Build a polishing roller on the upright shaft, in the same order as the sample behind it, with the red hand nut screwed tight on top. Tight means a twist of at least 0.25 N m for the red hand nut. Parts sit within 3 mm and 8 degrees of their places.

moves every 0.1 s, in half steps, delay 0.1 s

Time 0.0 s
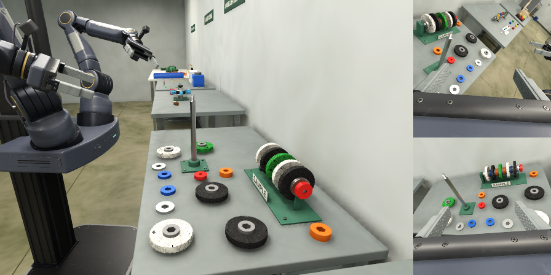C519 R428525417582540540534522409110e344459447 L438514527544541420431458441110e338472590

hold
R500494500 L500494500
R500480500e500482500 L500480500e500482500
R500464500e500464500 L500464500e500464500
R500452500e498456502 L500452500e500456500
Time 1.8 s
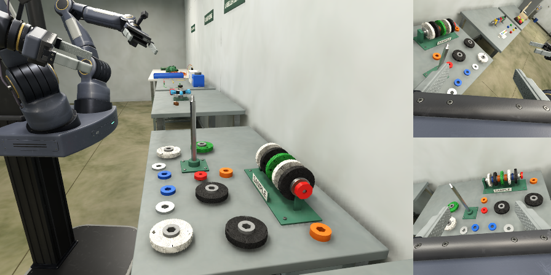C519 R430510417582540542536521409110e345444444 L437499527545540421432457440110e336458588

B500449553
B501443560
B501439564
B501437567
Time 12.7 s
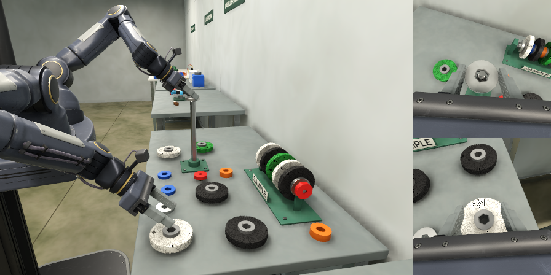C519 R480601387575566503504500400062e413518324 L489547498569566530540500408055e413475541

L498576502
L496588501
L496592499
L496592499
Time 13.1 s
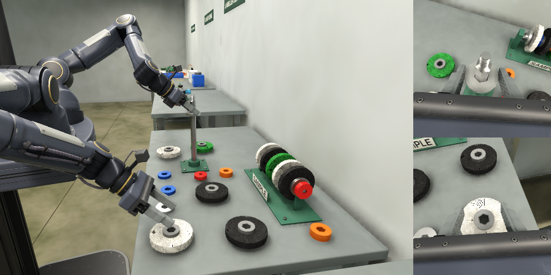C519 R480601387575566503504500400062e413518324 L489563498569566530540500409055e420484541

L498592502
R498500500500502500500 L498594502
R498510500500510500500 L498592502e531578494
R498520500500516500500 L496592501
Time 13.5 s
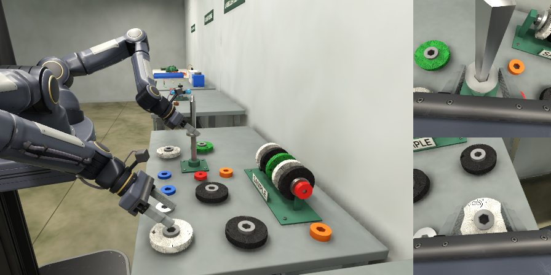C519 R480601387575566503504500400062e413519324 L489584498569566530540500408055e428498539

R498526500500522500500 L496590501
R498528498498524500500 L496584499
R498530500498516500500 L498564500
R498530502 L498542502
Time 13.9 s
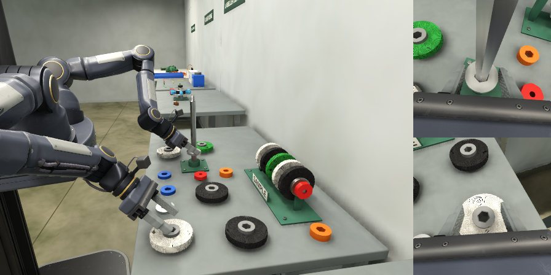C519 R480606387575566492489500401062e417531325 L489604498569565530540500408055e433514537

R498520502 L498520502
hold
hold
hold
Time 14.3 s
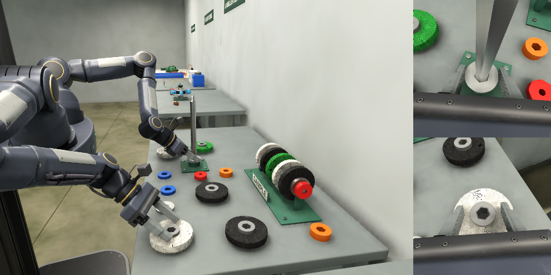C519 R480611387575566490486500401062e417536326 L489609498569566530540500408055e434518536

R498498502500500498460 L498500500500500500521
R498498502500500498460
R498498500500500500460
R498498500500500500460
R498498502500500500460 L498498502
